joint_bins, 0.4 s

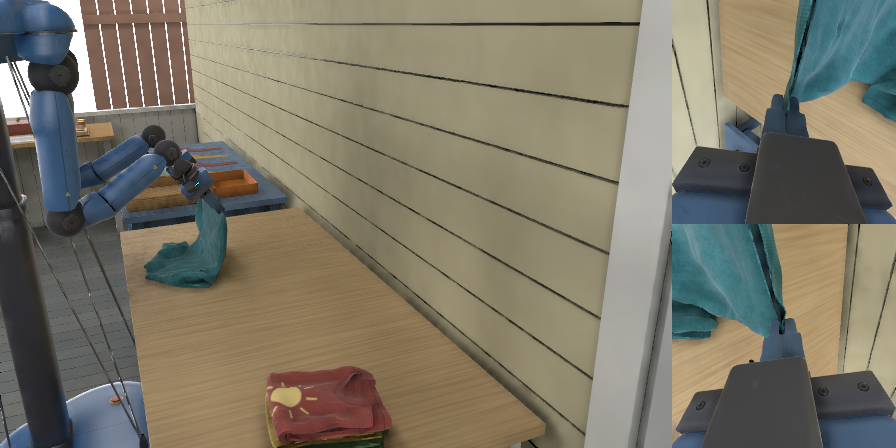R joints -16 -11 131 -9 -85 -77, 464 -143 223, 59 0 -81, 81 1 59, 4. L joints -15 -12 131 -9 -85 -77, 460 151 222, 59 1 -81, -81 -1 -59, 5. Torso joints 777. Base. Camera 142 -1859 753, 36 88 -33, 92 -39 -3

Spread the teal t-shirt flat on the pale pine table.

128 127 128 128 128 128 0 128 128 128 128 128 128 0 128 129 128 128
